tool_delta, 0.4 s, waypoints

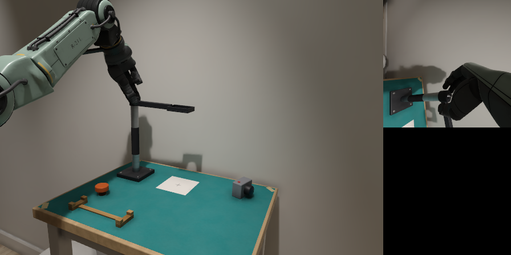R -179 89 794, 42 90 10, -22 -1 98, 39, tips 19 27 149, 31 86 150, 8 86 150, -14 48 76. Camera 347, 1 22 98, 100 -3 0

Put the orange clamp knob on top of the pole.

R497499476500500500511t501493500i500506500m501506500r500500504
